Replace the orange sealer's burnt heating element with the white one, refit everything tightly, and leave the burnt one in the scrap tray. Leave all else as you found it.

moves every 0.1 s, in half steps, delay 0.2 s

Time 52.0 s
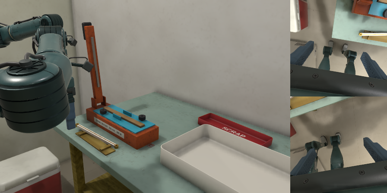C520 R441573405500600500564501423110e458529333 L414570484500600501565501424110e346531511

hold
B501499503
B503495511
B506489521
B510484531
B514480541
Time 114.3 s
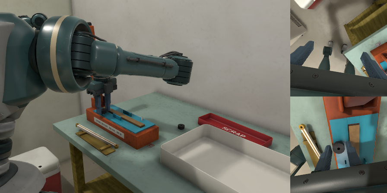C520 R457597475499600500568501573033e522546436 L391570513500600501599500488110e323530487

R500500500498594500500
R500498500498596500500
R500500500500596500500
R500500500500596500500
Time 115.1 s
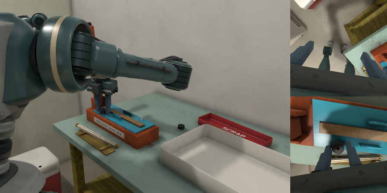C520 R457597475499600500585500448033e521550435 L391570513500600501599500488110e323530487

R500500500500594500500
R500500500500594500500
R500500500500594500500
R500500500500596500500
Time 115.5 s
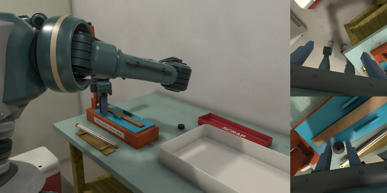C520 R457597475500600500537500407033e521551435 L391570513500600501599500488110e323530487

R500500500500596500500
R500500500500574500500
R500500500500536500500
hold
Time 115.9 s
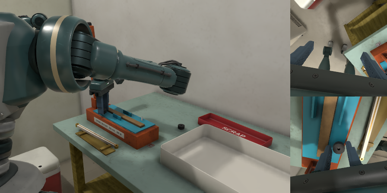C520 R457597475500600500467500406033e520553435 L391570513500600501599500488110e323530487

hold
R500500500500498500478
hold
hold
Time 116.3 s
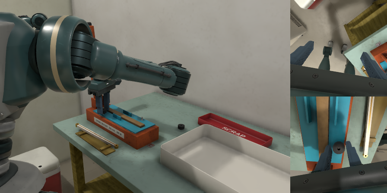C520 R457597475500600500452500412032e520553435 L391570513500600501599500488110e323530487

R500500500
R500500500500478500500
R500500500500440500500
R500500500500414500500
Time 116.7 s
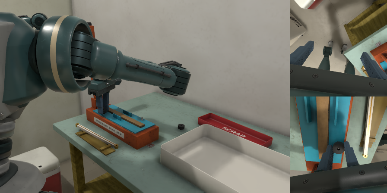C520 R457597475500600500455500411026e520553435 L391570513500600501599500488110e323530487

R500500500500406500500
R500500500500404500500
R500500500500404500500
R500500500500406500500
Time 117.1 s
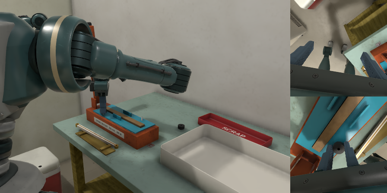C520 R457597475500600500517500402026e521552435 L391570513500600501599500488110e323530487

R500500498500406500500
R500502498500404500500
R500502498500404500500
R500502498500404500500
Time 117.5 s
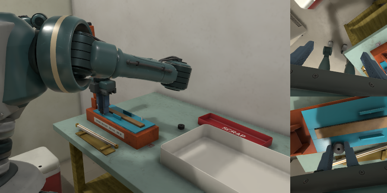C520 R457597475500600500578500437026e521550436 L391570513500600501599500488110e323530487

R500502498500404502500
R500502498500406502500
R500502498500406502500
R502502498500404502500
